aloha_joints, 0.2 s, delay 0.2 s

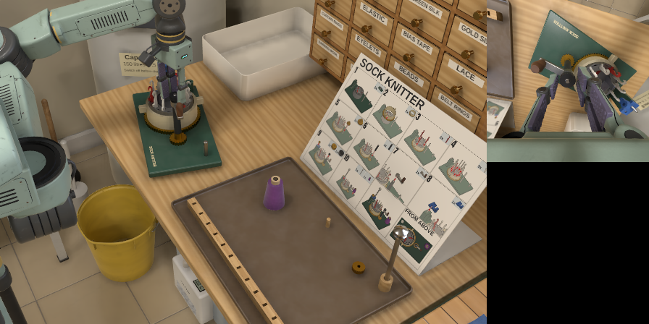R joints -90 105 73 103 72 102 146, 603 275 170, 0 0 -100, -29 96 0, 33. Torso joints 608. Base. Camera 195 -811 1016, 35 64 -68, 88 -47 2
[-1.570, 1.830, 1.282, 1.797, 1.249, 1.786, 2.553, 0.28, 0.608, 0.000, 0.000, 0.000]

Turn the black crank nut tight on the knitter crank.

[-1.599, 1.931, 1.357, 1.797, 1.169, 1.686, 1.692, 0.28, 0.609, 0.000, 0.000, -0.001]
